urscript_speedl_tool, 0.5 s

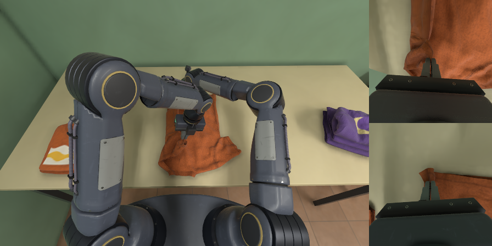R -52 639 645, -44 82 38, 90 39 19, 3. L -1 606 363, -22 98 -3, 97 22 12, 3. Base. Head 0 54. Camera 680, 0 81 58, 100 0 0

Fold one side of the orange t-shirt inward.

speedl(in_tool([-0.012, 0.026, 0.014, 0.19, -0.02, 0.03]), a=5) # right
rq_move(255) # right
speedl(in_tool([-0.005, 0.051, 0.067, 0.09, -0.07, -0.33]), a=5) # left
rq_move(255) # left
set_base([0.000, 0.000, 0.000])
set_head([0.00, 0.00])
